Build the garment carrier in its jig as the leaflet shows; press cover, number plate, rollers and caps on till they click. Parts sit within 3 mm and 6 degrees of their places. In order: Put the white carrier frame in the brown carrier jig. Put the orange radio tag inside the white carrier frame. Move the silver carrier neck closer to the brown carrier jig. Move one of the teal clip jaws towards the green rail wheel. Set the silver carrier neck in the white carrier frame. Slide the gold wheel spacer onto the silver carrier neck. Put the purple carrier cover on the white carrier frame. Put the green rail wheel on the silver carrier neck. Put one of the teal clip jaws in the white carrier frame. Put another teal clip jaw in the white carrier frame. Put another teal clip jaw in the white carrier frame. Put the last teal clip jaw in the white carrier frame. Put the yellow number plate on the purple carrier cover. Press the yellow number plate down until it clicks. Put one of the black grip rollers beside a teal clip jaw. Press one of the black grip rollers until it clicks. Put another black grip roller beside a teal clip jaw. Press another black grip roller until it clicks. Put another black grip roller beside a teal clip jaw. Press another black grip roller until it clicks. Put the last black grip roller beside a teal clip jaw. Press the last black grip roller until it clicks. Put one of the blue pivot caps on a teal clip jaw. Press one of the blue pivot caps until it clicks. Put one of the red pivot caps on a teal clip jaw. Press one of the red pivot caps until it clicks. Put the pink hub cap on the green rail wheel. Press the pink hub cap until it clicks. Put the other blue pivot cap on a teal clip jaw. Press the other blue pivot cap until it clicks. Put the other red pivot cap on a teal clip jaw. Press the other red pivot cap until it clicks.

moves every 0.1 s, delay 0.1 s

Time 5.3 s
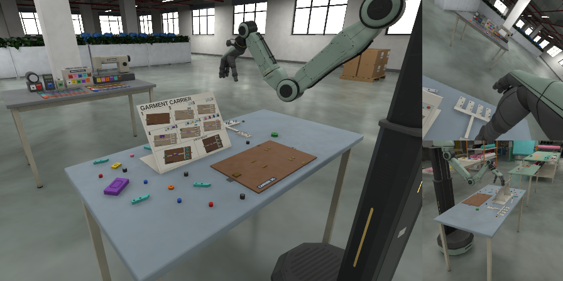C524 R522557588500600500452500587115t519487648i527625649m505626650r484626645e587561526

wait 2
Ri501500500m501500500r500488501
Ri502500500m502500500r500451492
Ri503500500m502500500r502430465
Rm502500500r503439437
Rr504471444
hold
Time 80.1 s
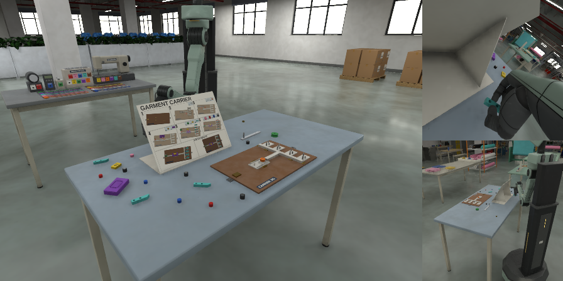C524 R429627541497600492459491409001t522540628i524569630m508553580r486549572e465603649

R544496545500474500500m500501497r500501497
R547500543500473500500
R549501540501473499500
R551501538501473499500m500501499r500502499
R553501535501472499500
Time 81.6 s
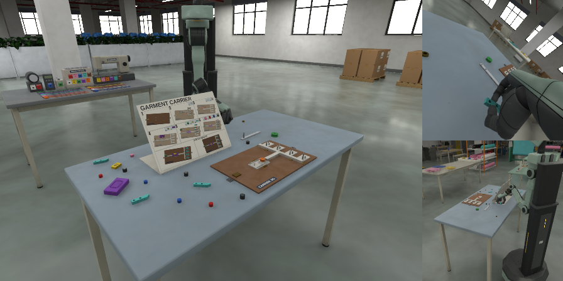C524 R519626591506600495591492460002t522540628i525569630m508554576r486552568e478610679

R563500513501472499500
R564499512501472499500
R564500511501472499500
R564500511501472499500
R563500510501472499500
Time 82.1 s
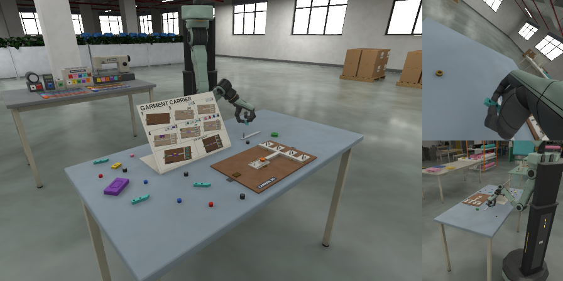C524 R554626598506600499599494512002t522540628i525569630m508554576r486552568e487607662

R562502509501473499500
R558506508501475500500
R552510506501477499500
R538516504501484499500
R522521502500491499500
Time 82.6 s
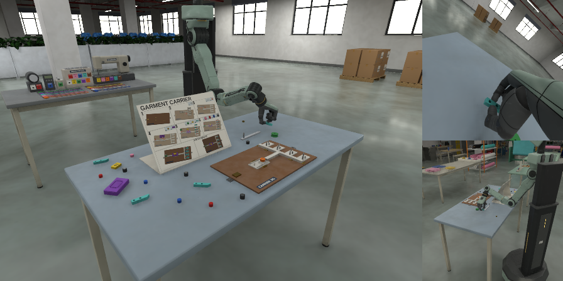C524 R584629602505600504583494556002t522540628i525569630m508554576r486552568e507597645

R510515501
R503505500500499499500
hold
hold
hold
hold
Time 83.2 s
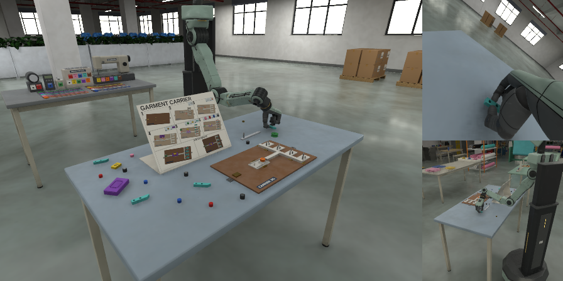C524 R588635602505600505580493560002t522540628i525569630m508554576r486552568e511595643

R500500500
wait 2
R500506499499500499500
R500511499
R499510500499501499500
R500505500
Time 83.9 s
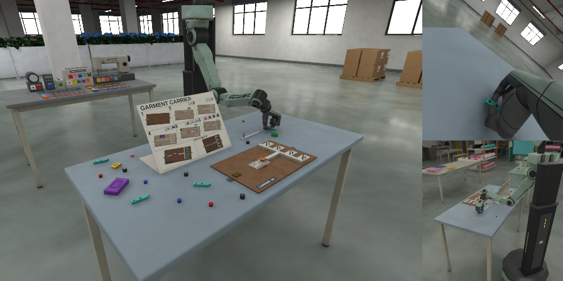C524 R588638602506600504580493560002t522540628i525569630m508554576r486552568e511595644

R500502500
R500502500
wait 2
R500501500t500502499i500497499
R500500500t500500501i500499500
Rt500499500i500501500
hold
Rt500499500i500501500
Rt500499500i500502500
Rt500495501i499506500m500500501r500500501
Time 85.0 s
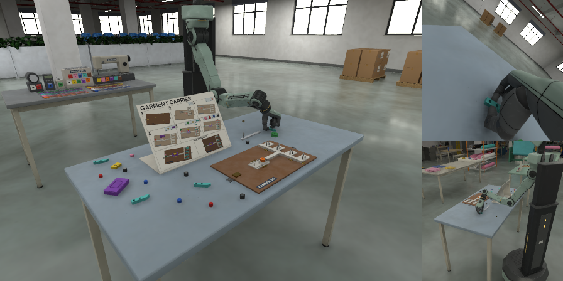C524 R588638602507600503580493559004t522539628i524570630m508554576r486552568e510596644

R500498500t500494501i499507500m500499506r500498505
R499487500t500494500i499505500m500499507r500499506
R498475500500504500500t501498500m500500507r500499506
R494471499500515501500t500502500m500500507r500499506
R489473499500526501500m500499506r500498505
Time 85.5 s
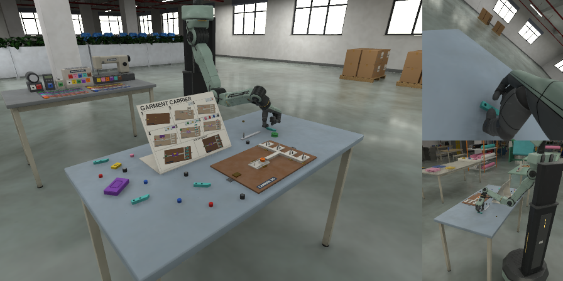C524 R588631602507600502583493555013t522533629i523577630m508554583r486551574e510596644

R486477499500532501500t500502500m500499505r500498504
R484481499500535502500m500500502
R485474499500536502500m500500501
R486461499500535502500r500500501
R485459499500535502500
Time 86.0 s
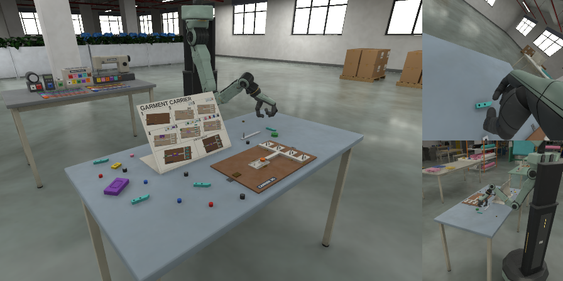C524 R579616601504600499600496494010t522536629i523577630m508553589r486548579e501603656

R485466499501537502500
R485476499501537502500
R485484499501537502500
R487493500501531502500
R491500500501523501500
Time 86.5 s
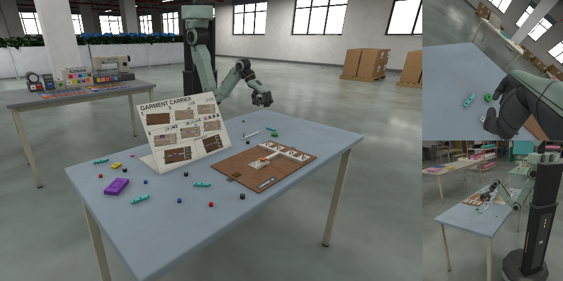C524 R571602600501600499573499431010t522536629i523577630m508553589r486548580e501604661

R495503499500513501500
hold
R500501500500501501500
hold
hold
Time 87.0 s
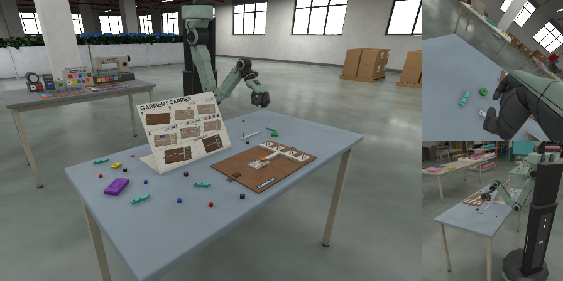C524 R569602600500600499560499420010t522536629i523577630m508553589r486548580e501605664

B499500499
B497500496
B494500493
B491500489
B488500486
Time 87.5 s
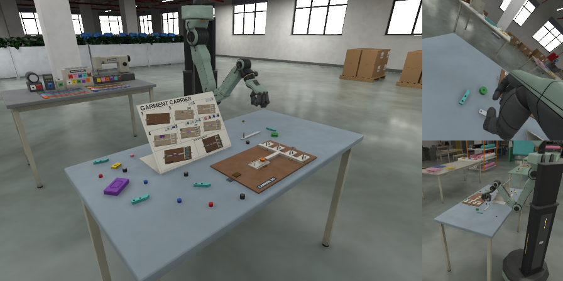C524 R568602601500600500559500419010t522536629i523577630m508553589r486548580e501605665

B486500483
B483500480
B480500476
B477501473
B474501470
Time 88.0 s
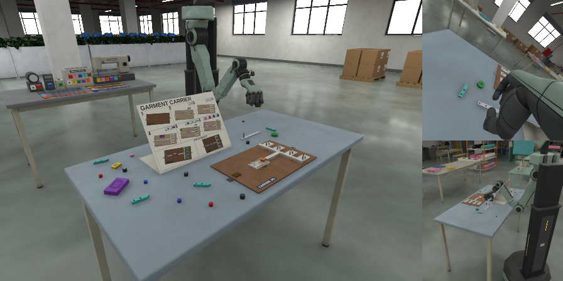C524 R560602603500600500552500415010t522536629i523577630m508553589r486548580e499605672

B472501469
R499500500 B469501466
B467501462
B464501459
B462502456
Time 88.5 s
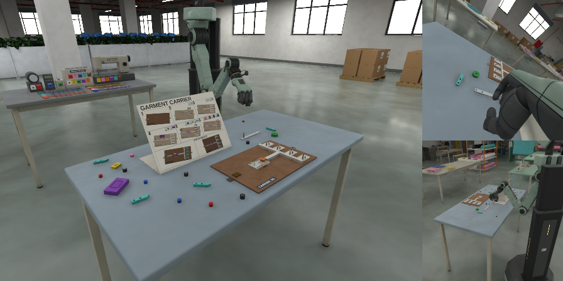C524 R546602610500600500540500409010t522536629i523577630m508553589r486548580e495605686

B460502453
B458502453
B456502451
B453502447
B451503445
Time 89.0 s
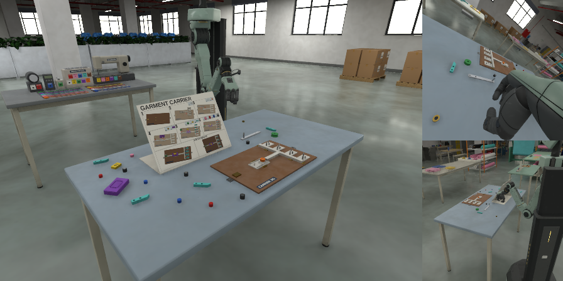C524 R530602622500600500523500403010t522536629i523577630m508553589r486548580e494605705

B450503442
B448503441
B447503441
B446503438
B444504436
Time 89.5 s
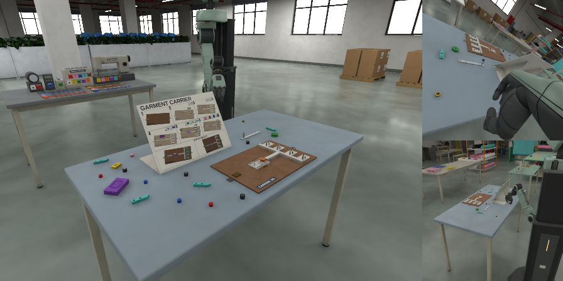C524 R513602641500600500500500400010t522536629i523577630m508553589r486548580e497605730

B442504435
B442504436
B441504434
B440504432
R500500500 B439504432
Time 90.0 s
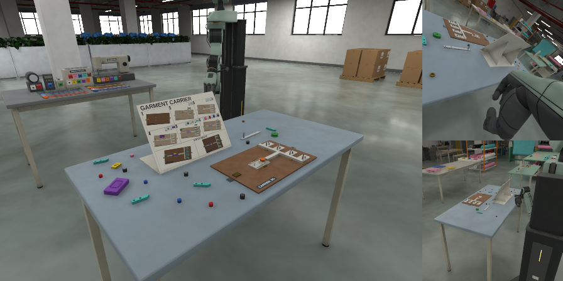C524 R500602667500600500474500403010t522536629i523577630m508553589r486548580e507605756

B439505431
B439505430
B438505432
B438505433
B438505431
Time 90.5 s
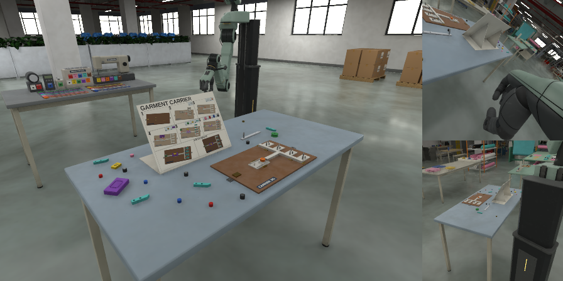C524 R494602696500600500448500414010t522536629i523577630m508553589r486548580e525605780

B439505432
B439505432
B440505433
B440504435
B440504436
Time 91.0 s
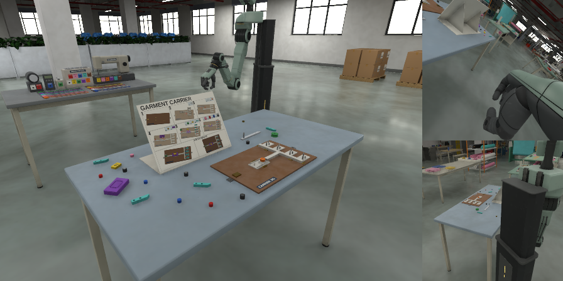C524 R495602727500600500427500432010t522536629i523577630m508553589r486548580e549605799

B441504436
B443504437
B444504439
B444504440
B446503443
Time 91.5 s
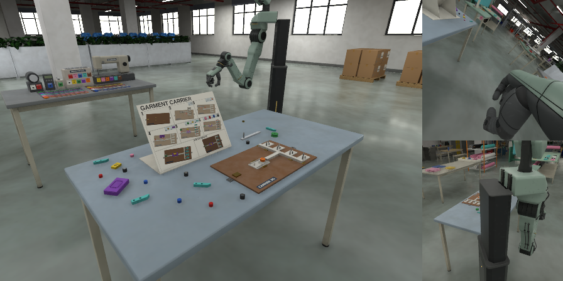C524 R505602754500600500412500453010t522536629i523577630m508553589r486548580e576605810

B448503445
B449503445
B450503447
B453502450
B455502452
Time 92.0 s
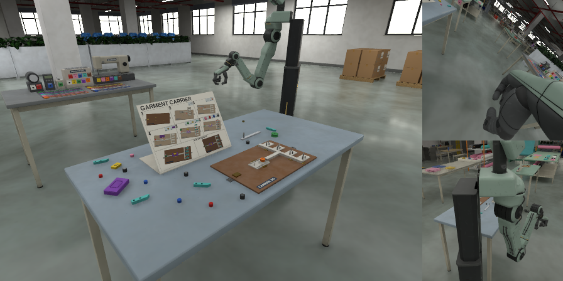C524 R519602774500600500403500475010t522536629i523577630m508553589r486548580e601605813

B456502454
B458502456
B461501458
R500500499 B463501461
B465501462
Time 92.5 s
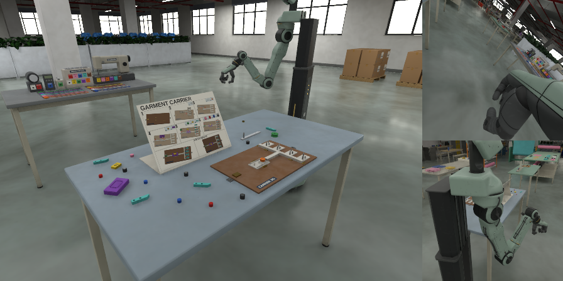C524 R534602788499600500400499493010t522536629i523577630m508553589r486548580e622605811

B467501464
B470501468
B472501471
B475500474
B478500477
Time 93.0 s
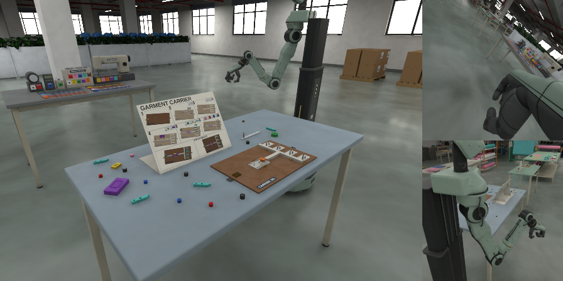C524 R547602797500600500400500507010t522536629i523577630m508553589r486548580e638605807

B481500478
B483500480
B486500483
R500500499 B489500486
B492500489
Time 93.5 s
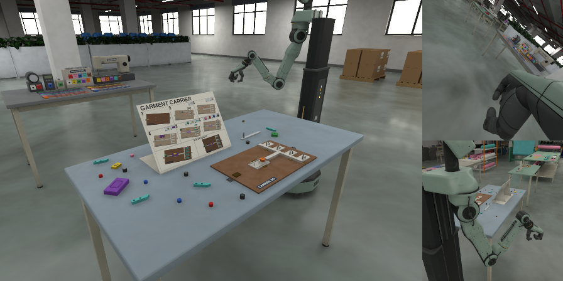C524 R554602800500600500401500514010t522536629i523577630m508553589r486548580e646605803

B494500492
hold
hold
hold
hold
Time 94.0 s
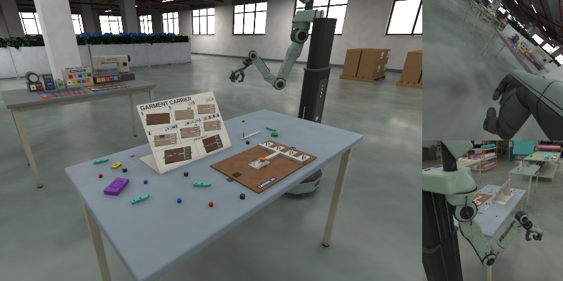C524 R556602800500600500401500516010t522536629i523577630m508553589r486548580e648605802

hold
hold
hold
B497500500
B491500500
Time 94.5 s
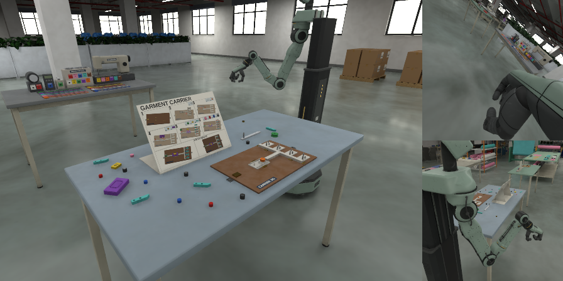C524 R556602801500600500401500516010t522536629i523577630m508553589r486548580e648605802

B485500500
B480500501
B475500501
B469500501
B464500501
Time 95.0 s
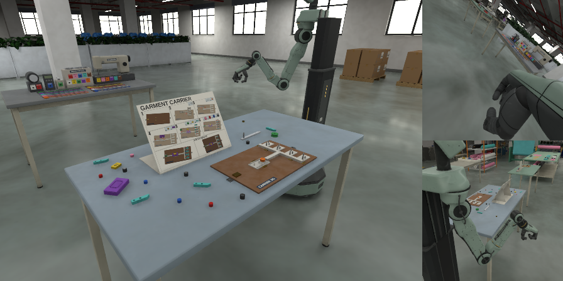C524 R563602794500600500401500516010t522536629i523577630m508553589r486548580e654605796

B460500501
B455500500
B451500499
B448500498
B445500498
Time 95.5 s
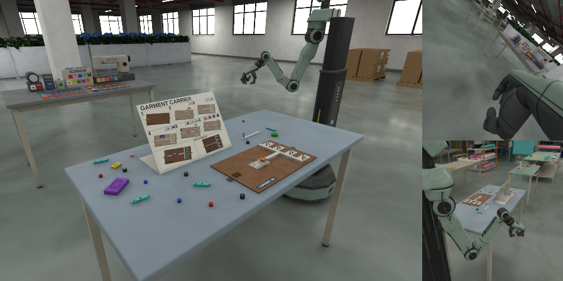C524 R580602776500600500401500517010t522536629i523577630m508553589r486548580e670605779

B442500498
B440500498
B438500498
B436500497
B436500497
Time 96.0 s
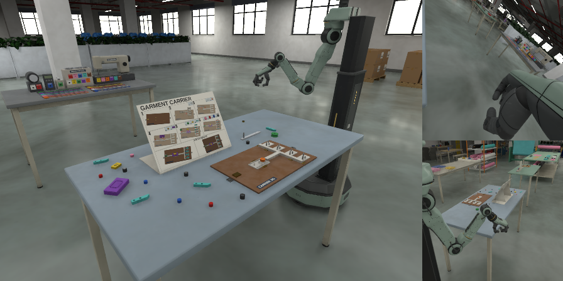C524 R602602752500600500402500517010t522536629i523577630m508553589r486548580e692605755

B436500498
B436500498
B436500497
B438500497
B440500498
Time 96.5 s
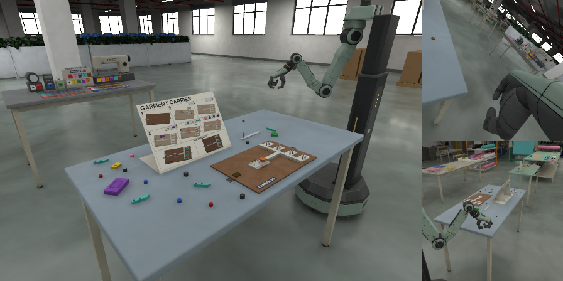C524 R626602727500600500402500518010t522536629i523577630m508553589r486548580e717605729

B442500498
B444500498
B448500498
B452500498
B456500498
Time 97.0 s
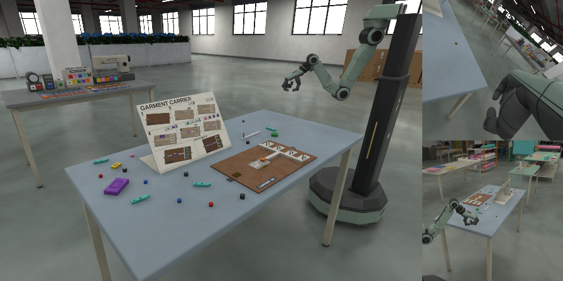C524 R647602705500600501402499519010t522536629i523577630m508553589r486548580e738605705

B460500498
B465500499
B470500499
B475500499
B480500499
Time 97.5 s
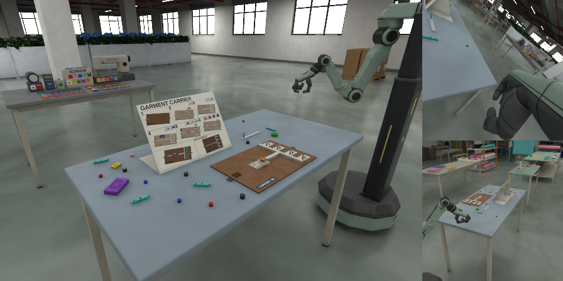C524 R660602690500600501402499519010t522536629i523577630m508553589r486548580e752605690

B486500500
B491500500
hold
hold
hold
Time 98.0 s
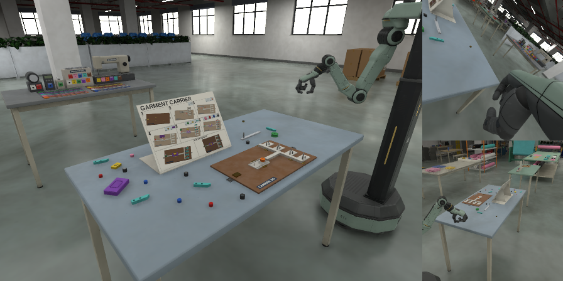C524 R664602686500600501402499519010t522536629i523577630m508553589r486548580e757605684

hold
hold
hold
B499500499
B496500496
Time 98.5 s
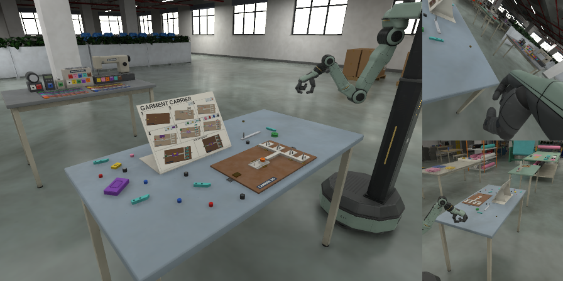C524 R664602686500600500402500520010t522536629i523577630m508553589r486548580e756605685

B493500492
B489500487
B485500483
B482500480
B479500476
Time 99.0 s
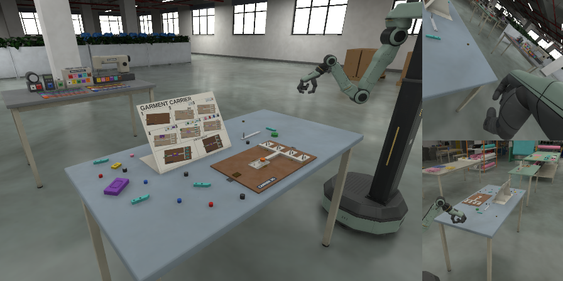C524 R668602688500600500403500524010t522536629i523577630m508553589r486548580e760605683

B475501471
B472501467
R501499500 B469501466
B465501463
R500500500 B462501458
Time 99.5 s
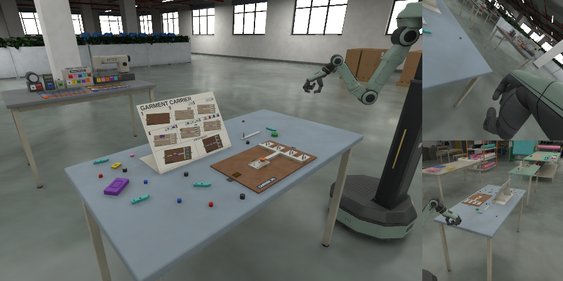C524 R681602692500600500407500535010t522536629i523577630m508553589r486548580e771605676

B460502454
B457502450
B455502450
B452502447
B450503443
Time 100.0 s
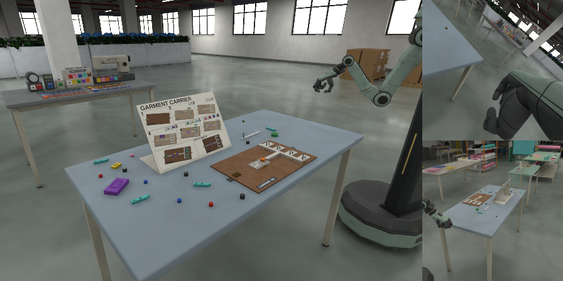C524 R701602695500600500415500552010t522536629i523577630m508553589r486548580e786605663

B448503441
R501500500 B446503440
B444503438
B442504435
B441504434
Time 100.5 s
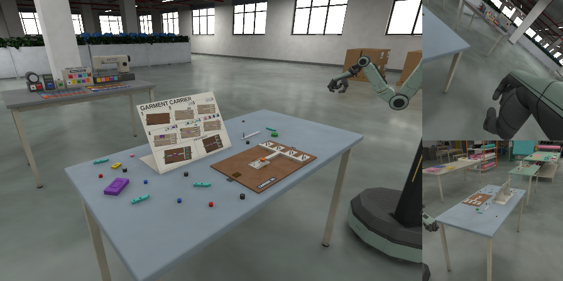C524 R728602694500600500429500571010t522536629i523577630m508553589r486548580e802605642

B441504434
B440504433
B439504432
B438504432
B438505431
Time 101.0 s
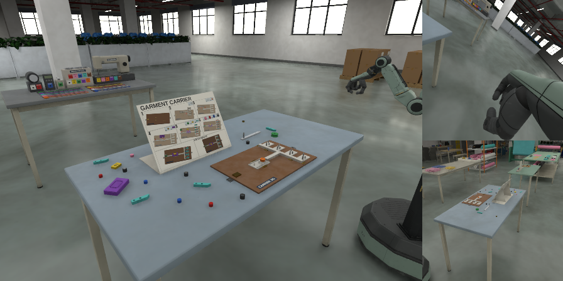C524 R755602684500600500451500587010t522536629i523577630m508553589r486548580e813605615

B438505430
B438504433
B439504434
B439505431
B440505432
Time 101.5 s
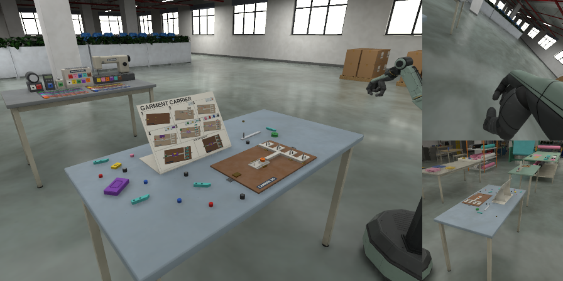C524 R780602667500600500476500597010t522536629i523577630m508553589r486548580e817605585

B441504436
B443504438
B444504438
R500500501 B445504440
B447504443
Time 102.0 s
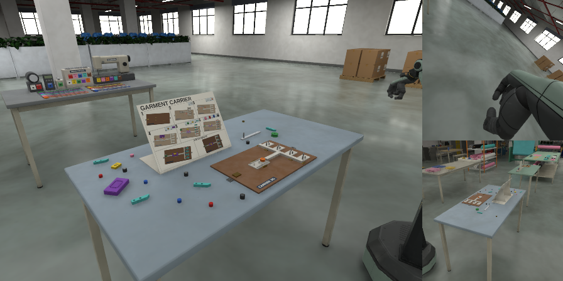C524 R799602646500600500502500600010t522536629i523577630m508553589r486548580e814605557

B449504445
B451503448
B453503452
B456503455
B459502458
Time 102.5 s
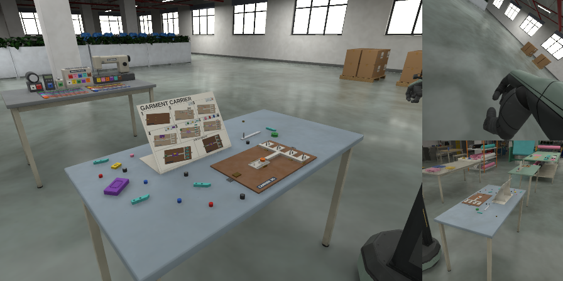C524 R810602624500600500524500597010t522536629i523577630m508553589r486548580e804605534

B462502462
B464502464
R499500501 B467501467
B470501472
B474501475
